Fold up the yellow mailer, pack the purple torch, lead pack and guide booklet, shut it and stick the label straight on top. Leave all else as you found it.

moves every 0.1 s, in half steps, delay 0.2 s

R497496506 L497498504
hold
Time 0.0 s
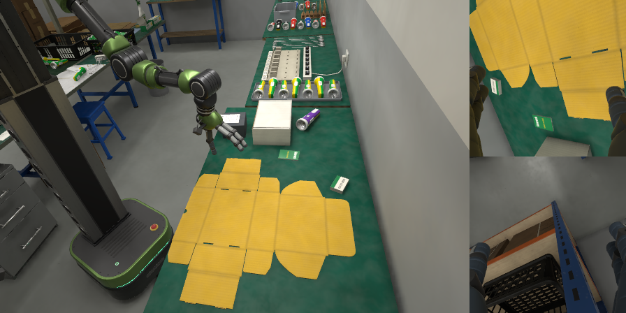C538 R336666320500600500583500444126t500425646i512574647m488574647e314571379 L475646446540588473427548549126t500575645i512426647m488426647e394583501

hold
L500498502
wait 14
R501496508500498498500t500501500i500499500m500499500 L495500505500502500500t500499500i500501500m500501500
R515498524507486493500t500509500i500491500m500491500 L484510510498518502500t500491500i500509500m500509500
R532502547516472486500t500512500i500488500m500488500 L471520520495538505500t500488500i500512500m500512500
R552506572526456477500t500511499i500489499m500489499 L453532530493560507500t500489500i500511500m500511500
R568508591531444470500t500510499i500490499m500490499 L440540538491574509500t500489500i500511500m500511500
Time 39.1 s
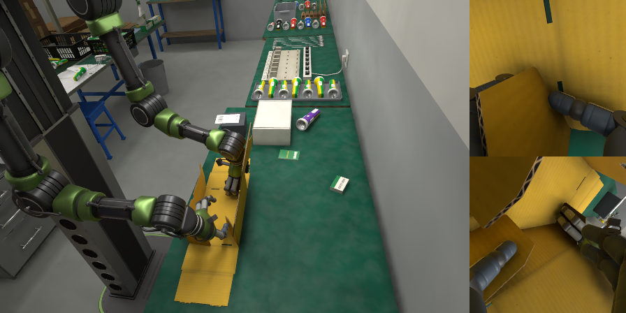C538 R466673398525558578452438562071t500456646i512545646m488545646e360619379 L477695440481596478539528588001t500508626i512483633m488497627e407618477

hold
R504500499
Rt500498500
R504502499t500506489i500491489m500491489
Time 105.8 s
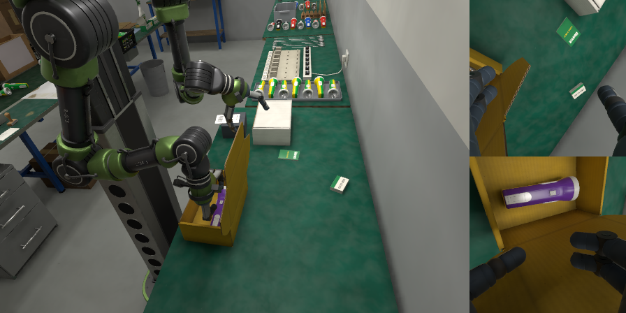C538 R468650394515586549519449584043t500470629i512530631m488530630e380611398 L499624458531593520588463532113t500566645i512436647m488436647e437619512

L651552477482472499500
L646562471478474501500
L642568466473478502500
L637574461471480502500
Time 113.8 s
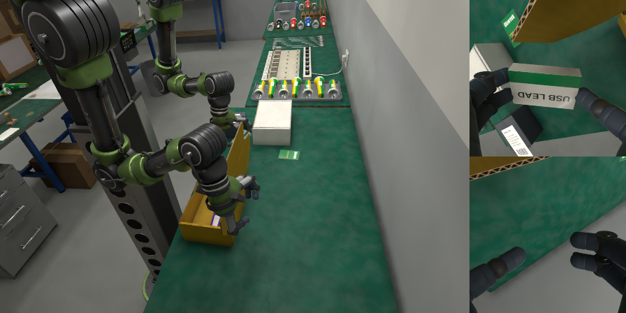C538 R493635368545582534530450581043t500470629i512530631m488530630e404618398 L483652467538589524432545443065t500537636i512455647m488456644e418612527

L420528371473464532500
L424530368477458535500
L428530366480452538500
L436532373486448540500
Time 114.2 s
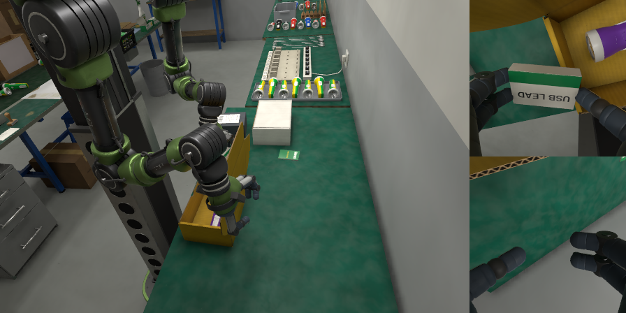C538 R493635368545582534530450581043t500470629i512530631m488530630e404618398 L468656448519597516439524425065t500537636i512455647m488456644e428614527

L444530383490446541500
L456526397494448540500
L468520415497454536500
L480514443499468524500
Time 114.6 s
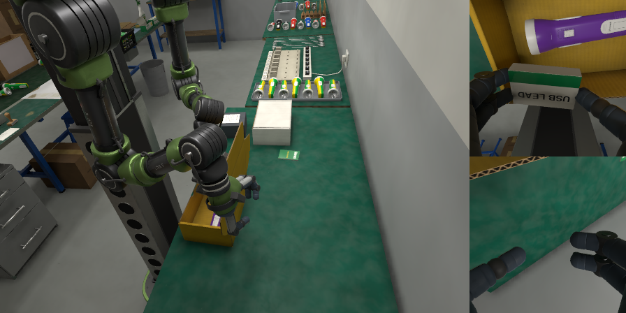C538 R493635368545582534530450581043t500470629i512530631m488530630e404618398 L456661427494599510459506409065t500537636i512455647m488456644e435618517

hold
L495502489
hold
hold
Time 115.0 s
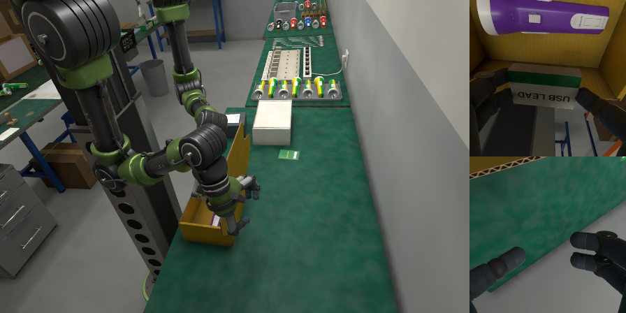C538 R493635368545582534530450581043t500470629i512530631m488530630e404618398 L452664416477597506478500403065t500537636i512455647m488456644e438619511

hold
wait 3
R499498504
hold
hold
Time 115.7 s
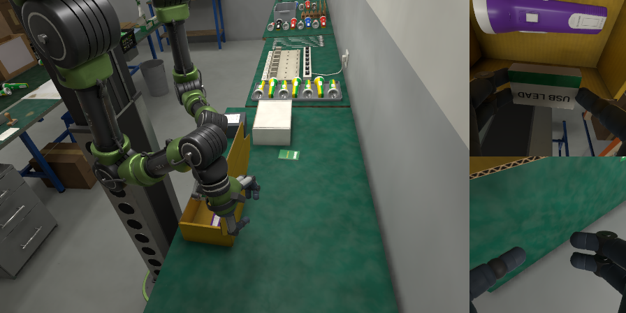C538 R493635368545582534530450581043t500470629i512530631m488530630e404618398 L452664416476597505478500402065t500537636i512455647m488456644e438619510

hold
hold
L500526500
R498500500 L500554500
L500582500
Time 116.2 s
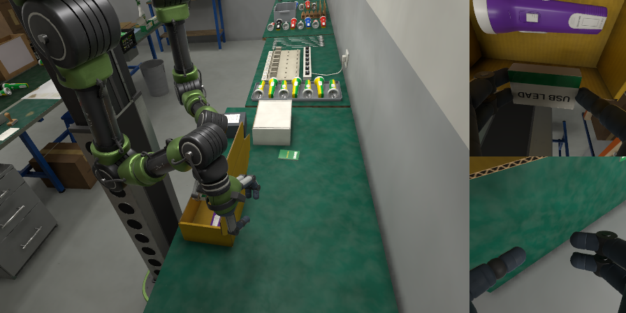C538 R493635368545582534530450581043t500470629i512530631m488530630e404618398 L452664416476597505478500402065t500537636i512455647m488456644e438619510

L500594500
L500600502
L498598502
L500582502
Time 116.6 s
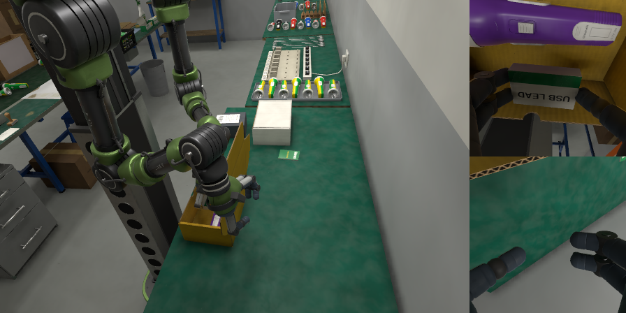C538 R493635368545582534530450581043t500470629i512530631m488530630e404618398 L452677416476597505478500402065t500537636i512455647m488456644e438619510

L498560500
L500538500
L500522500
L500516502500500500500
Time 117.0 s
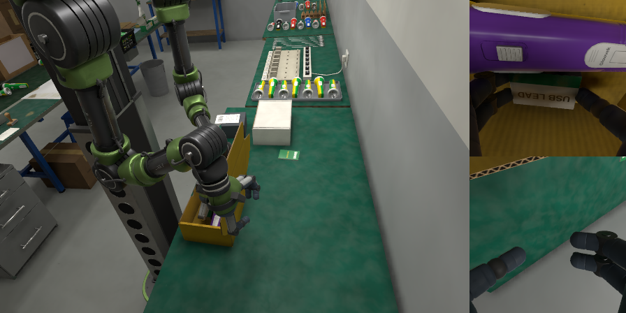C538 R493635368545582534530450581043t500470629i512530631m488530630e404618398 L452690416476597505478500402065t500537636i512455647m488456644e439619509

hold
Lt500493499i500505501m500509499
L499512504
hold
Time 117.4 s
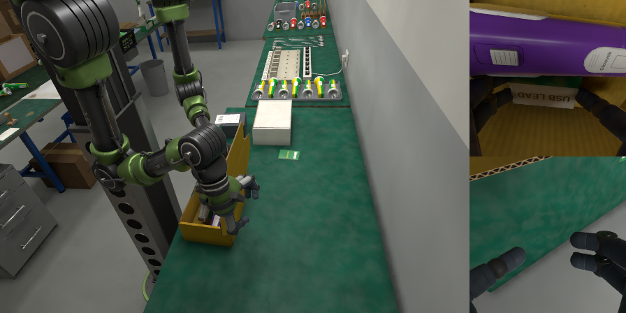C538 R493635368545582534530450581043t500470629i512530631m488530630e404618398 L452691415477597507479502402065t500537636i512453645m488456644e439619508

hold
R517484492497500495500 Lt500497500i500503501m500505500
R533470485495500491500 Lt500501500i500500501m500501500
R546460478494500487500 Lt500502502i500498501m500499502
R546462476494500487500 L501508504t500502504i500497501m500497502
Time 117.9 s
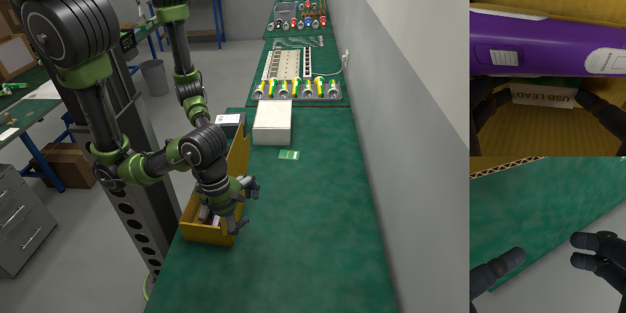C538 R493635368546582534530450581043t500470629i512530631m488530630e404618398 L452691415477597507479502402065t500537636i512454645m488455644e439619508

R533472483 Lt500503506i500496502m500496502
R518484490497500495500 L501504504t500508507i500492502m500494501
L499492504t500514505i500485502m500490500
L499478504t500514503i500484501m500494500
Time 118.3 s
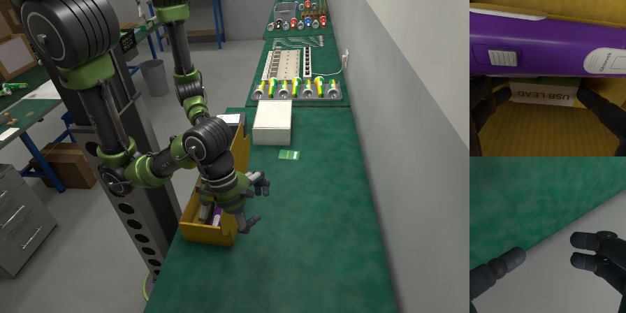C538 R500629364551580531526451583043t500470629i512530631m488530630e410619395 L452691415477597507479502402071t500540640i512452645m488452646e439619508

L499456506i500485500
L500432502i500499500
L498414502i500507500
L498402500
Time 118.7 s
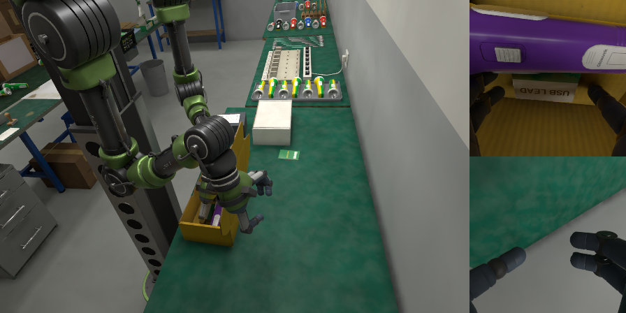C538 R501628364551580531526451583043t500470629i512530631m488530630e411620394 L452688415476597506479501402097t500555646i512437647m488444647e439619509

L498400502i500505500
L500400500500500498500
L505400495499504490500
L514396488497508477500i500501500
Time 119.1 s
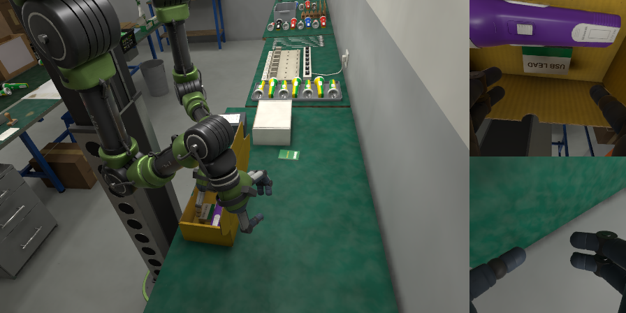C538 R501628364551580531526451583043t500470629i512530631m488530630e411620395 L452673415476597505479500402095t500556646i512443647m488444647e438619510

L523382483497508467500
L529368480496504461500
L537358481493494463500
L543354482491484466500
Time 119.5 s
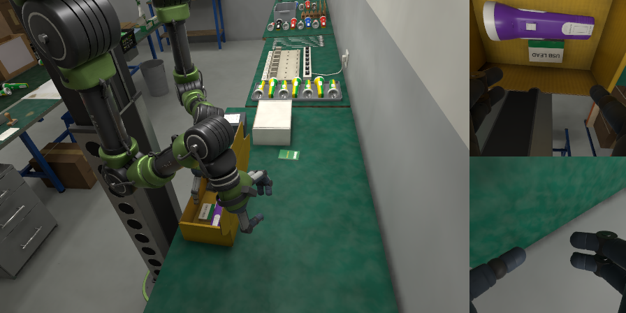C538 R501628364551580531526451583043t500470629i512530631m488530630e411620395 L454656414486599504476501403095t500556646i512444647m488444647e440619508

L553354483488472472500
L563358487487462478500
L574364493486454482500
L585372500486448484500
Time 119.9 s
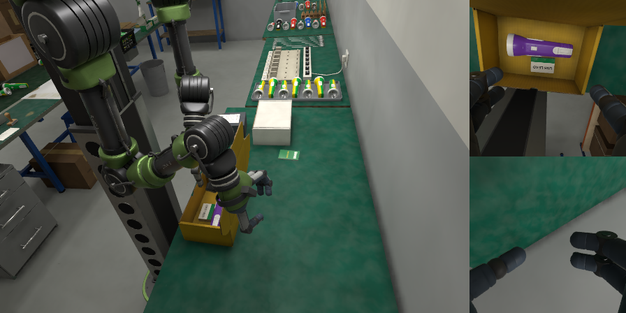C538 R501628364551580531526451583043t500470629i512530631m488530630e411619395 L462633411506600500482501402095t500556646i512444646m488444647e442620500

L599388512488446486500
L614408525492444487500
L625440540500444488500
L634468552508446489500
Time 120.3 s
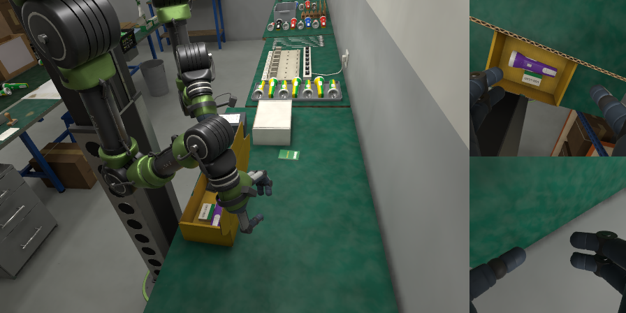C538 R501628364551580531526451583043t500470629i512530631m488530630e411619395 L475612410516599495509493401095t500556646i512444646m488444647e446619488

L636498564513448494500
L635520570517452496500
L630538576518456501500
L626550579520458503500
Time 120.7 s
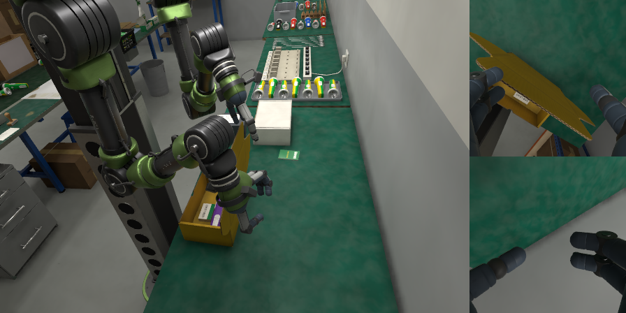C538 R501628364551580531526451583043t500470629i512530631m488530630e411619395 L497605417521598502538494408095t500556646i512444646m488444647e452618480

L621558584520462505500
L619564586517464507500
L614570589515468508500
L612574591513470510500
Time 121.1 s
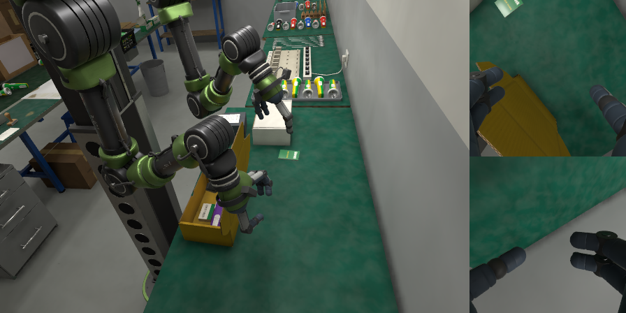C538 R501628364551580531526451583043t500470629i512530631m488530630e411619395 L518612429517597517560503420095t500556646i512444646m488444647e458617481

L610578593511472510500
L608580592506474511500
L606580594503476510500
L603582596499478510500
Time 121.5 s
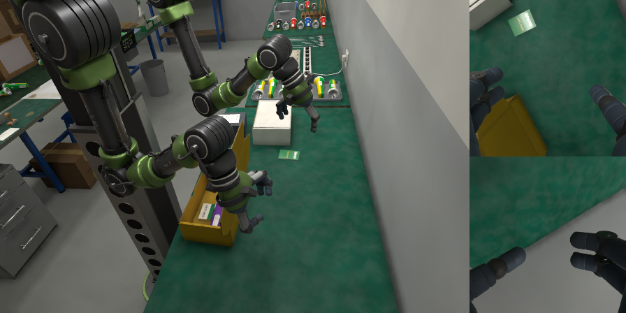C538 R501628364551580531526451583043t500470629i512530631m488530630e411619395 L536623444507596526573513432095t500556646i512444646m488444647e463617483

L601582598495478507500
L599584599491478505500
L596582603488478502500
L594584605486478502500
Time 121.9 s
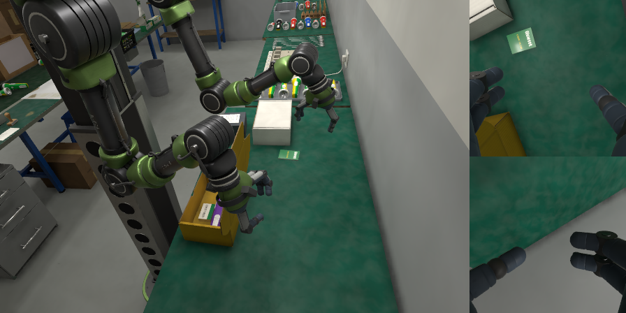C538 R501628364551580531526451583043t500470629i512530631m488530630e411619395 L553635459498596527580518443095t500556646i512444646m488444647e469616486

L592582606482478499500
L590582606480476497500
L586580603477476493500
L581576599475476490500
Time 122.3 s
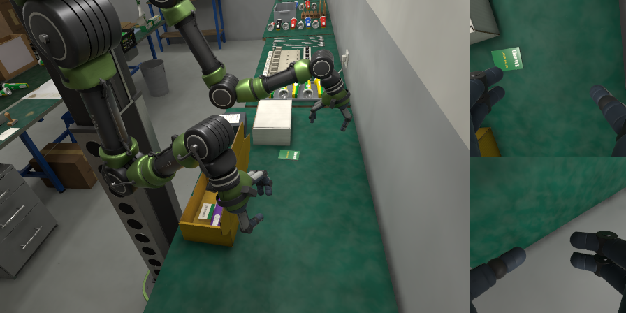C538 R501628364551580531526451583043t500470629i512530631m488530630e411619395 L569648475493598519587516453095t500556646i512444646m488444647e477614491

L570566589477476489500
L556554577481478489500
L535536552
hold
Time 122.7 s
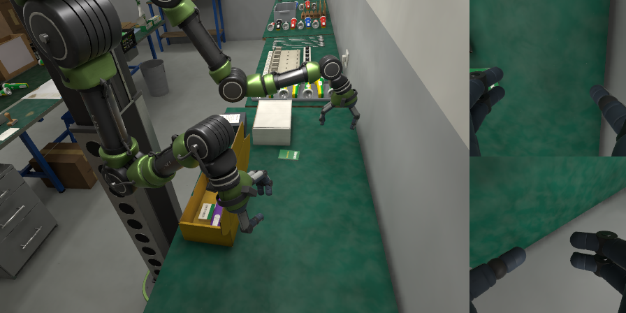C538 R502628364551580531526451583043t500470629i512530631m488530630e411619395 L583660491494600506593507464095t500556646i512444646m488444647e484611497

L505506511499498496500
hold
hold
hold
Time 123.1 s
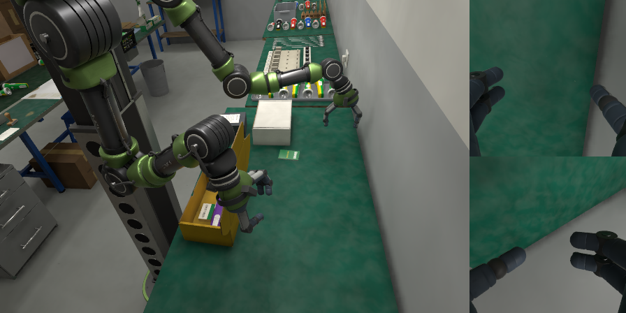C538 R502628364551580530526452584043t500470629i512530631m488530630e411619395 L588665498497600500595503469095t500556646i512444646m488444647e486610500

hold
hold
L496498497
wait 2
L498498500
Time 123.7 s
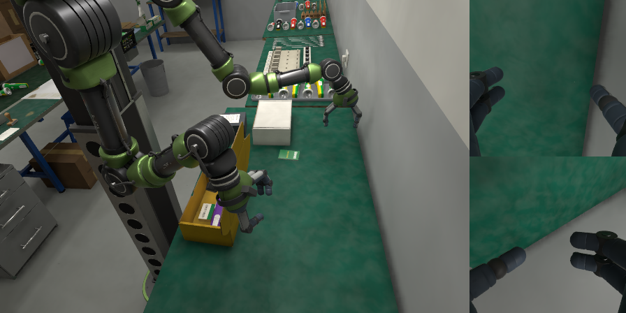C538 R501628364551580531526452583043t500470629i512530631m488530630e411619395 L588665498498600500595502469095t500556646i512444646m488444647e486610500

hold
hold
B497499500
B488494501
B476488503
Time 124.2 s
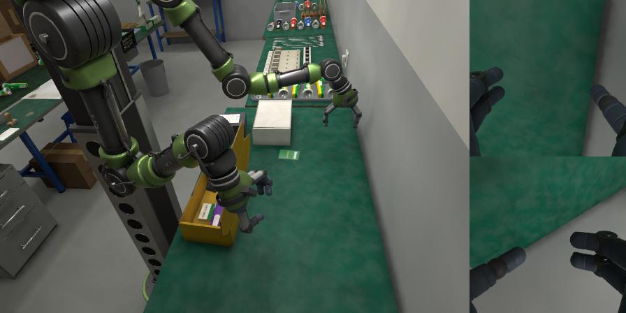C538 R501628364551580531526452583043t500470629i512530631m488530630e411619395 L588665497498600500595502469095t500556646i512444646m488444647e486610500

B464483504
B454478504
B448475504
B446474505
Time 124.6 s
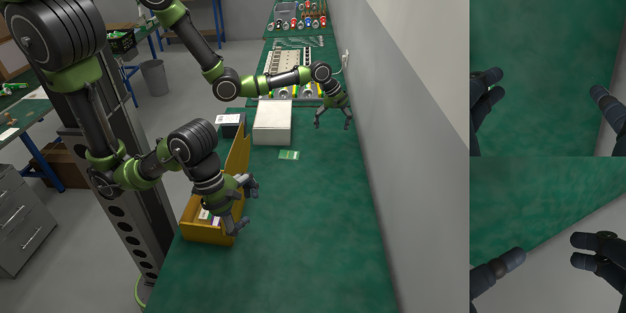C538 R490629362551580531525452584043t500470629i512530631m488530630e401619392 L575665496498600500595502470095t500556646i512444647m488444647e475610498

B447474506
B450476505
B457479504
B467484503
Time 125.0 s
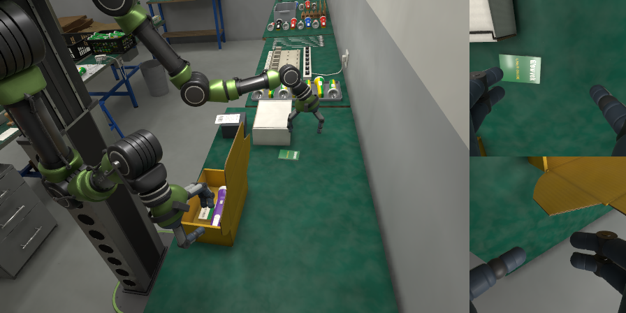C538 R465628356551580532524451584043t500470629i512530631m488530630e377619386 L548664492498600500596502472095t500556646i512444646m488444647e449610492

B479490502
B491496501
hold
hold
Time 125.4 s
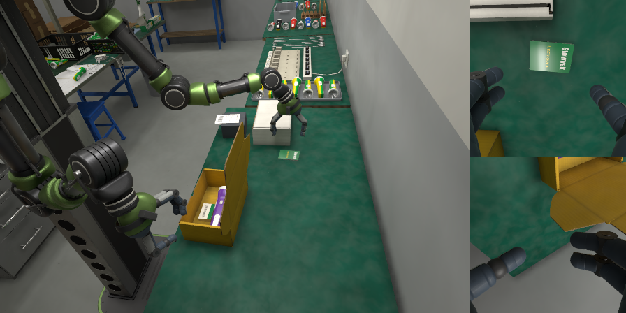C538 R451628353551580532523451584043t500470629i512530631m488530630e362619381 L533664489499600501596501472095t500556646i512444646m488444647e433610488

hold
hold
hold
hold
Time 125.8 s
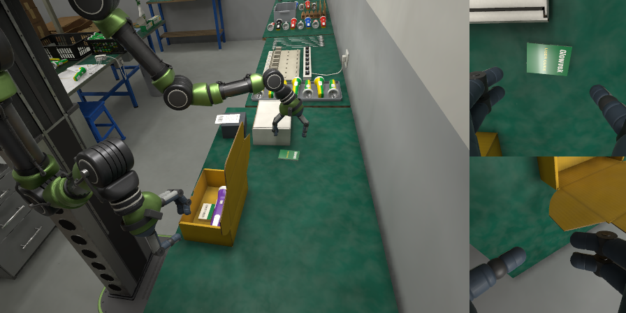C538 R454629354550580532523452584043t500470629i512530631m488530630e361620381 L536666490498600500596502472095t500556646i512444646m488444647e433610488

hold
hold
hold
hold
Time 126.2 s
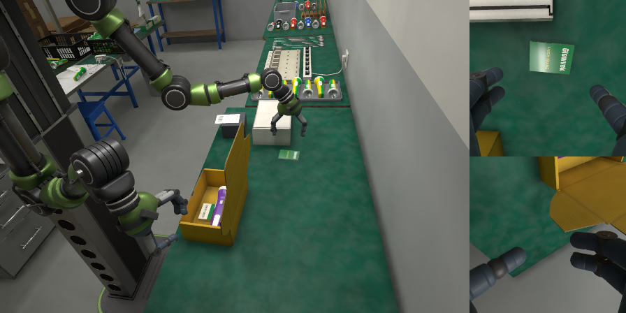C538 R452628353551580532523451584043t500470629i512530631m488530630e361619381 L534665490498600500596502472095t500556646i512444646m488444647e432610488

hold
hold
L498528500
L500560502
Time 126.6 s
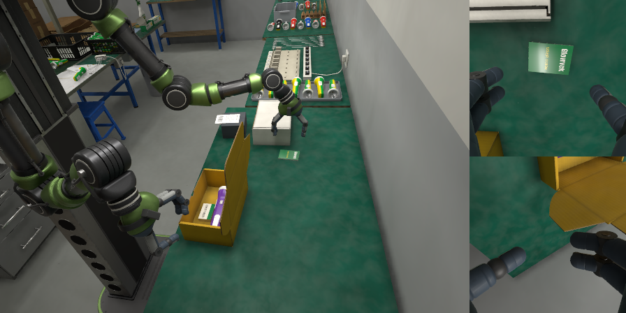C538 R453628354550580532523452584043t500470629i512530631m488530630e361619381 L535665490498600500596502472095t500556646i512444646m488444647e432610488

L500590502
L500602502
L498600502
L496588501500498498500
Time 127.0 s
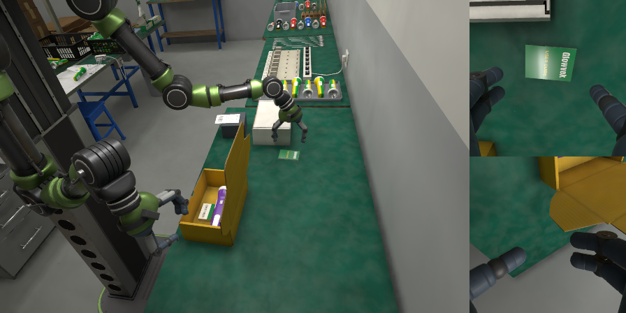C538 R453628354550580532523452584043t500470629i512530631m488530630e361619381 L535675490498600500596502472095t500556646i512444646m488444647e433610488

L496568501
L496550499
L498534500
L498520500
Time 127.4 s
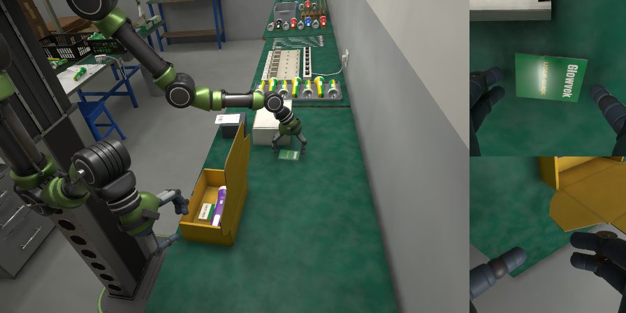C538 R453628354550580532523452584043t500470629i512530631m488530630e361619381 L535689490498600500596502473095t500556646i512444646m488444647e436608489

L500510500
hold
hold
hold
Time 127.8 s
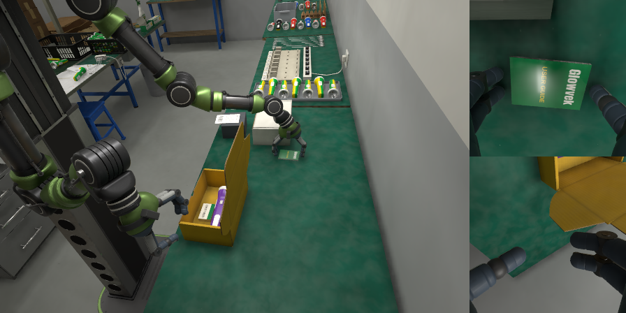C538 R452628353550580532523451584043t500470629i512530631m488530630e361619381 L535692490499600500596501473094t500556646i512444647m488444647e437607489

Lt500502500
hold
L496502499t500496500i500505500m500505500
L496500499
Li500505500m500505500
Lt500495500i500506500m500506500
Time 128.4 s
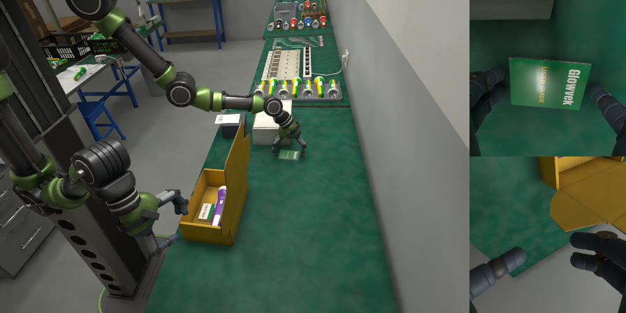C538 R452628353550580532523451584043t500470629i512530631m488530630e361619381 L535692490500600500596500473092t500555646i512446646m488446646e437607489

Lt500495500i500505500m500505500
Lt500495500i500505500m500505500
L496498501t500494500i500505499m500506499
Lt500494500i500505497m500505498
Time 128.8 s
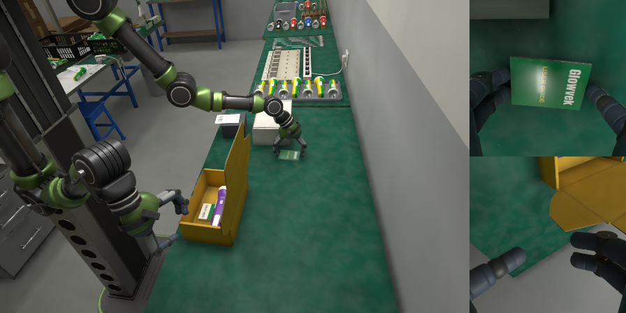C538 R453628353550580532523452584043t500470629i512530631m488530630e361619381 L535692490499600500596501473083t500552645i512452646m488452646e437607489

Lt500498500i500501500m500502499
Lt500494500i500502501m500502501
Lt500494501i500503502m500504502
Lt500492500i500506500m500506501
hold
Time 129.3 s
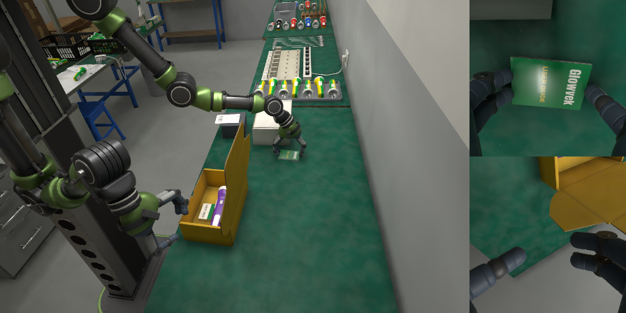C538 R453628354550580532523452584043t500470629i512530631m488530630e361619381 L535692490499600500596502473077t500550645i512455645m488455645e437607489

hold
Lt500493500i500504499m500505499
Lt500493500i500504498m500506497
Lt500492500i500505497
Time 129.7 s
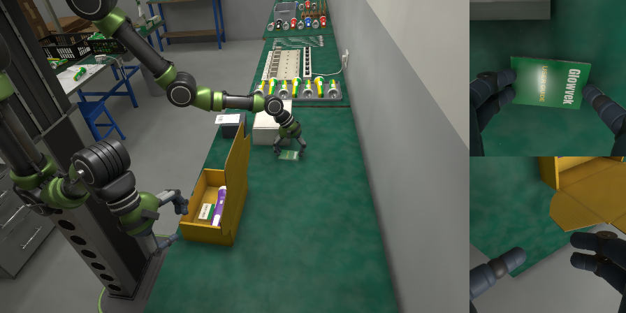C538 R452628353550580532523451584043t500470629i512530631m488530630e361619381 L535691490498600500596502473071t500546645i512459645m488458646e437607489

Lt500491500i500506498m500506498
Lt500490500i500507498m500507498
Lt500489500i500508498m500508498
hold
L498502500t500491499i500509498m500508498
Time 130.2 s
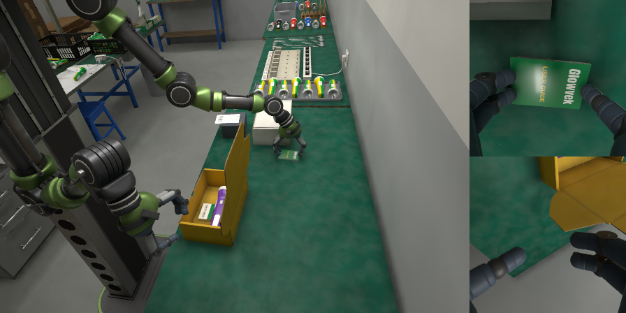C538 R452628354550580532523451584043t500470629i512530631m488530630e361619381 L535691490499600500596501473069t500544645i512459644m488459644e437607489

hold
hold
L498500500
L498496500
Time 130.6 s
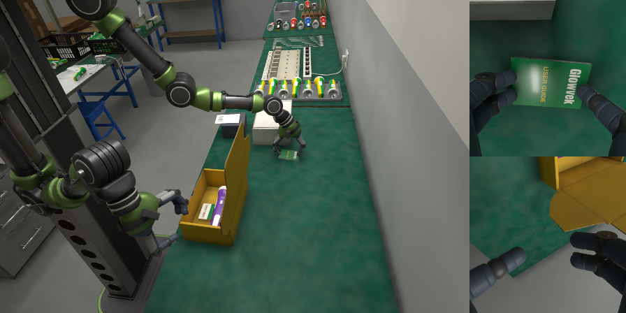C538 R453628353550580532523451584043t500470629i512530631m488530630e361619381 L535691490499600500596501473064t500541645i512459643m488459643e437608489

L498490500
L498486500
L498476500
L496468499
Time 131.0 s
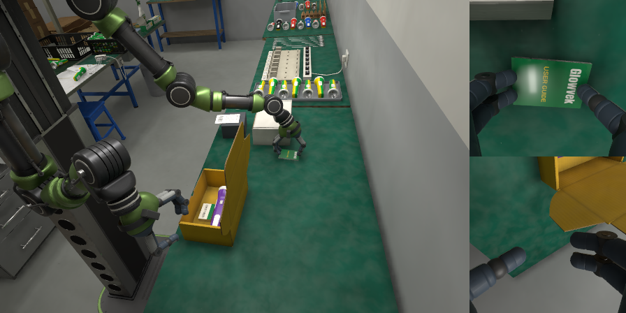C538 R453628354550580532523452584043t500470629i512530631m488530630e361620381 L535691490499600500596501473064t500541645i512460642m488460643e436608489

L496458499
L498446500
L500434500
L494428499498500502500
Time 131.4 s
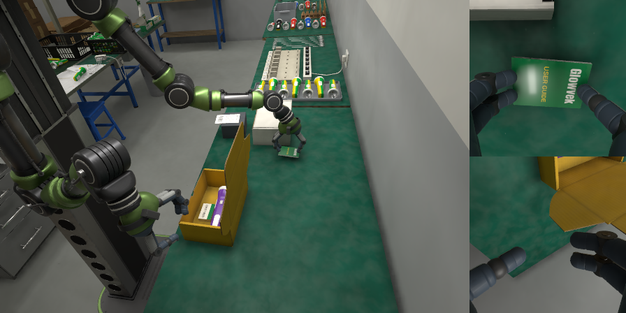C538 R453628354550580532523452584043t500470629i512530631m488530630e361619381 L535685490499600500596502473064t500541645i512460642m488460643e435609489

L471440494492496503500
L439458487481492503500
L406470480473488506500
L383474473469486508500
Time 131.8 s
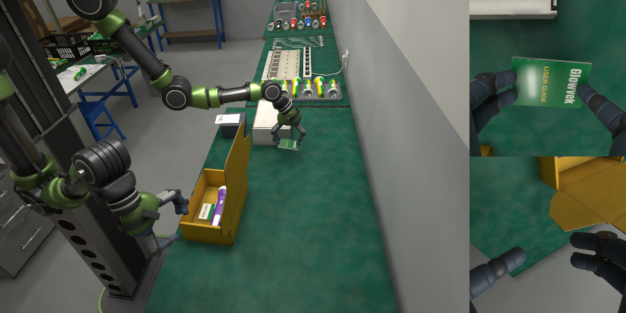C538 R453628354550580532523452584043t500470629i512530631m488530630e361619381 L533675489498600498597502474064t500541645i512460642m488460643e432610489

L369474467466488509500
L362474464468490510500
L360474460470494512500
L361472456474498512500
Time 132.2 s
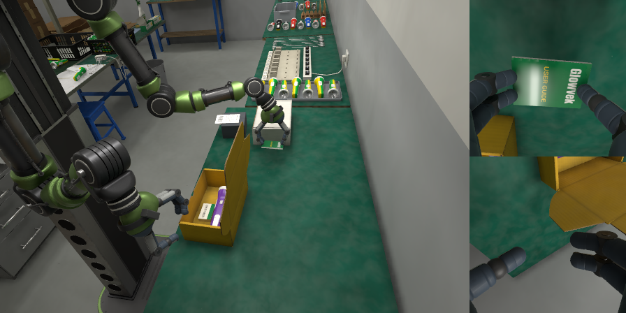C538 R452628354550580532523452584043t500470629i512530631m488530630e361619381 L514671485495598481598501481064t500541645i512460642m488460643e416616488

L362472452478504513500
L364472446480510511500
L370472435484518510500
L375472425487528508500
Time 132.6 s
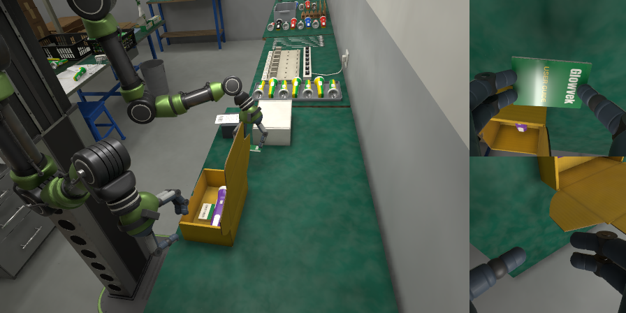C538 R453628354550580532523452584043t500470629i512530631m488530630e361619381 L492667477490594467598504481064t500541645i512460642m488460643e397620487

L388472411493544503500
L401474401496560497500
L420478393501572492500
L437482392502580486500
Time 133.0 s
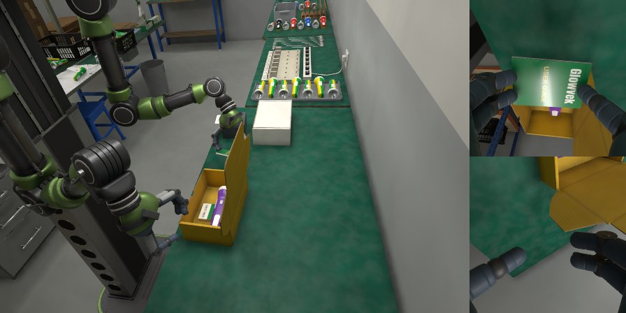C538 R452628353550580532523452584043t500470629i512530631m488530630e361619381 L472662464481591464593506464064t500541645i512460642m488460643e382620485

L449490392505582482500
L459496395505584479500
L462500398505584477500
L466504400506584475500
